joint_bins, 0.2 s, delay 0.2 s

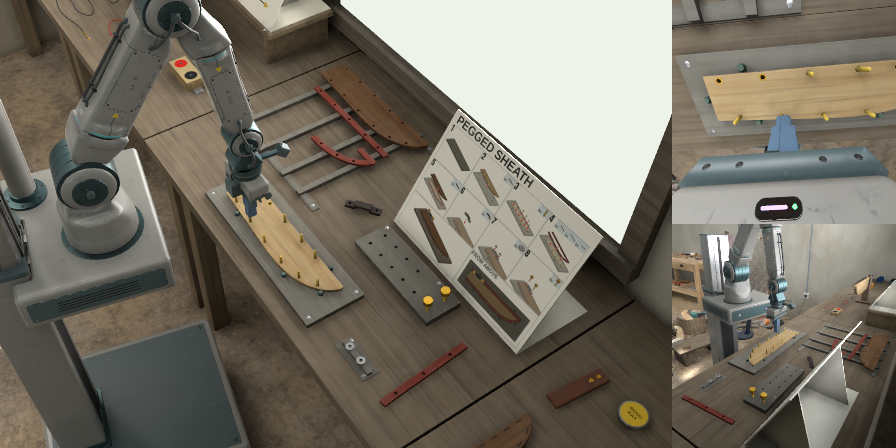R joints -2 28 1 142 -2 10 -9, 369 15 860, -1 0 -100, 23 -97 0, 0. Torso joints 553. Base. Camera 128 -1191 2190, 23 62 -75, 94 -35 -1

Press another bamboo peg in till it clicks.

128 132 128 127 128 125 128 0 128 128 128 128
